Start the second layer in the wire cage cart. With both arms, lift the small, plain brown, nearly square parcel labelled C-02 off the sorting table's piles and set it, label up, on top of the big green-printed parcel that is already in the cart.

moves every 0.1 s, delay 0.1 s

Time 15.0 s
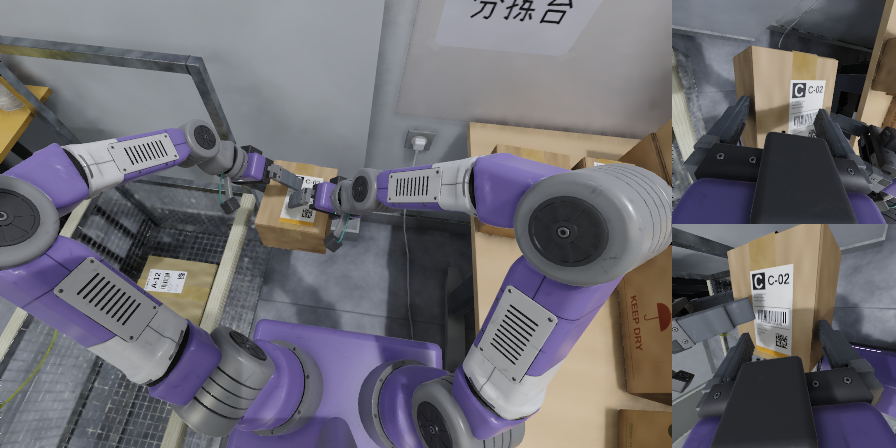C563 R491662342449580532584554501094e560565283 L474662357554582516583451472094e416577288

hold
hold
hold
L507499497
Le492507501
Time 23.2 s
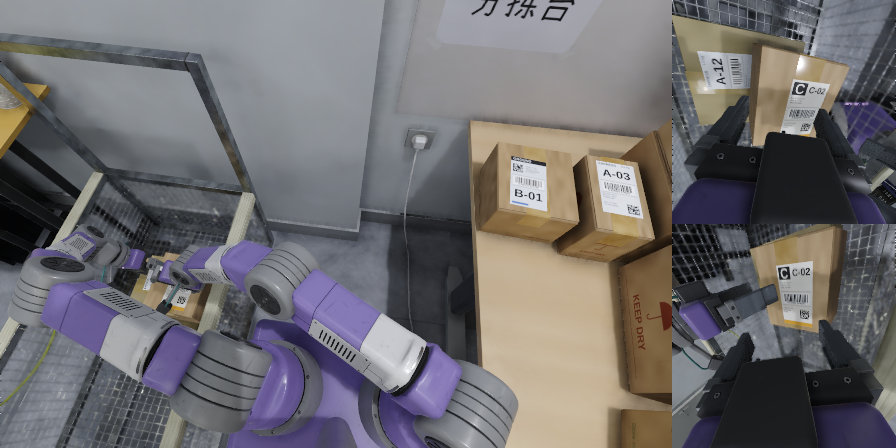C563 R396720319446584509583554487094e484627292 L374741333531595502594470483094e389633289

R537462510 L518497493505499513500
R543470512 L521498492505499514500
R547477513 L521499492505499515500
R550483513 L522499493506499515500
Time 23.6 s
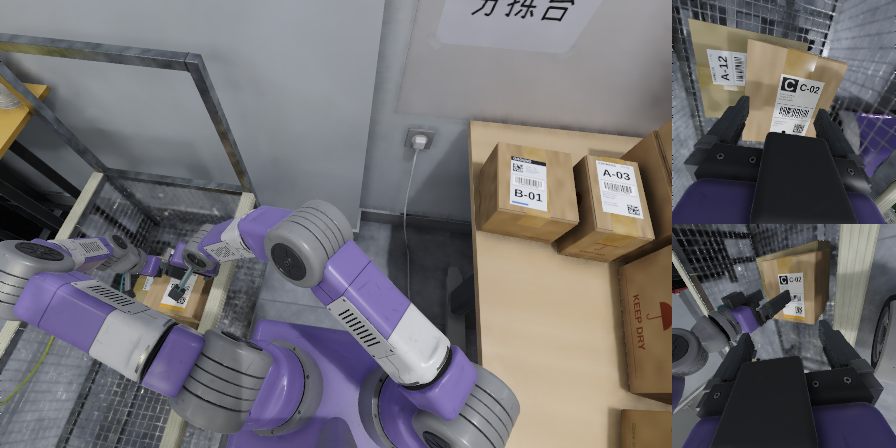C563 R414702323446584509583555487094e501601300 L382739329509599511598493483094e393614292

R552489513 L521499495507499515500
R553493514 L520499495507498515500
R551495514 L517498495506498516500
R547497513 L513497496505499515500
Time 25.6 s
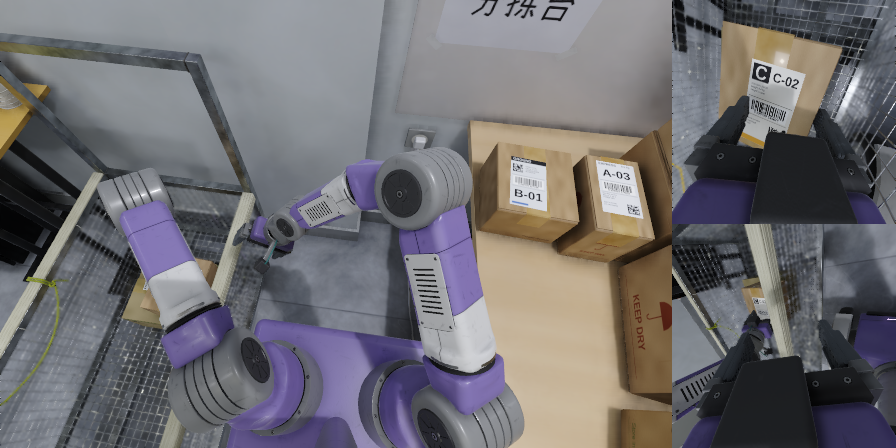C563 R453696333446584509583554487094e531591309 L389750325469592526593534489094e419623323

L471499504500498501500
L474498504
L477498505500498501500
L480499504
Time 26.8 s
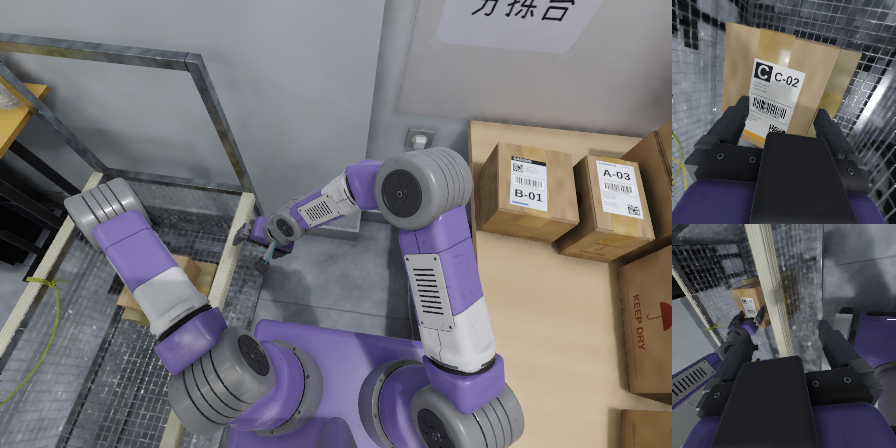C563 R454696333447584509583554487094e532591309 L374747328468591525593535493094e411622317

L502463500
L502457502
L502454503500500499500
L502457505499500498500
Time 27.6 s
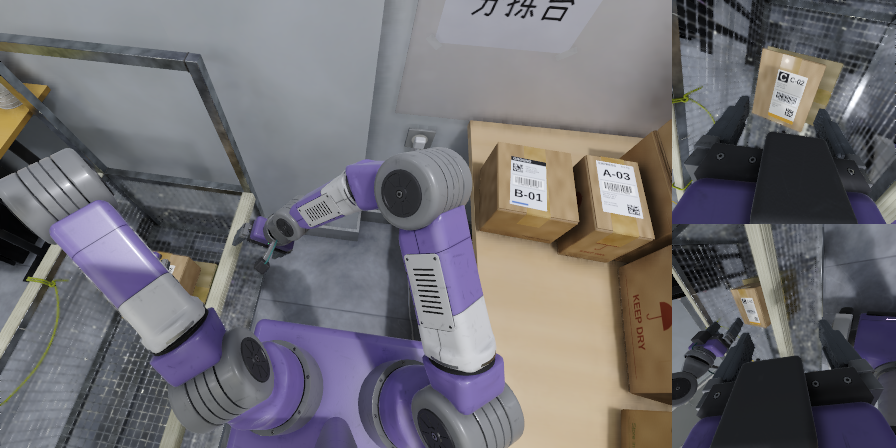C563 R453696333446584509583554487094e531591309 L376715330469592524594533492094e417592307

L500497500
hold
hold
hold
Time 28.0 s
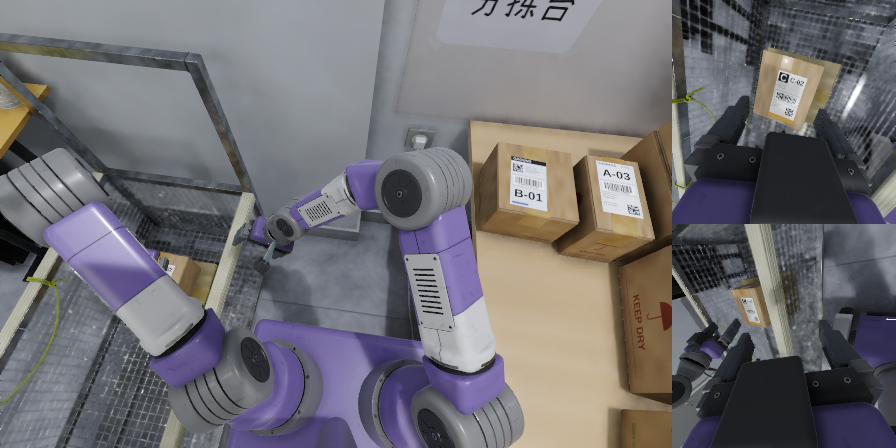C563 R453696333446584509583554487094e532591309 L376714330470592524594533492094e417589305

hold
hold
hold
hold
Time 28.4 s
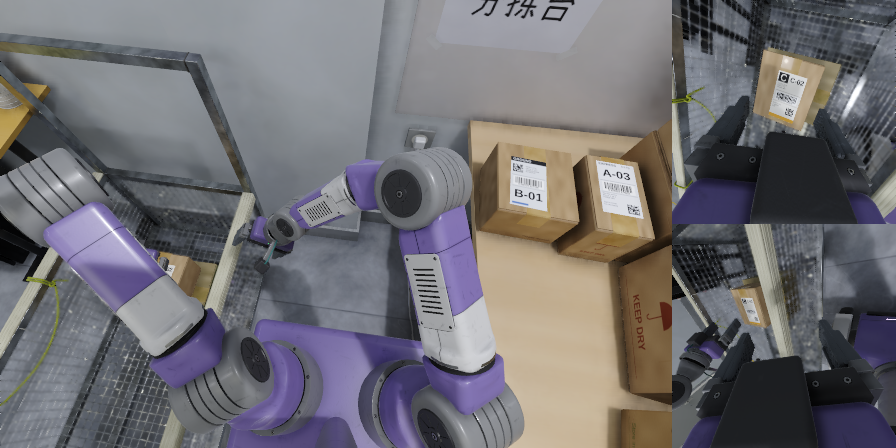C563 R453696333446584509583554487094e532591309 L376714330470592524594533492094e417589305

hold
hold
hold
hold
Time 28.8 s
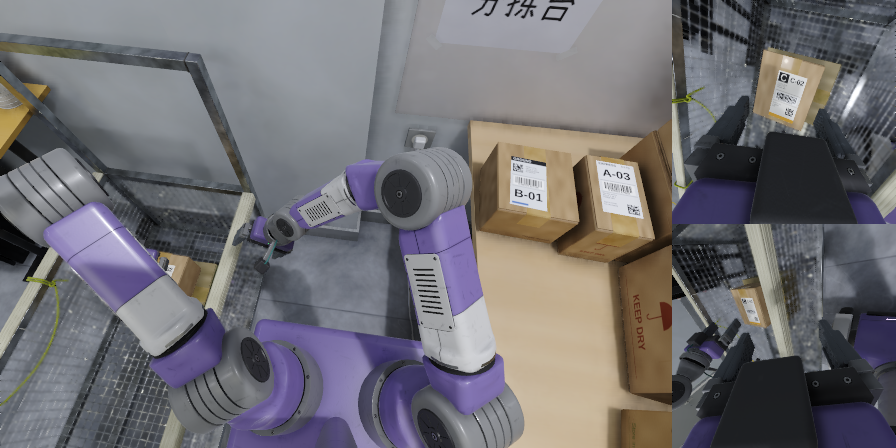C563 R453696333446584509583554487094e532591309 L376714330470592524594533492094e417589305

done
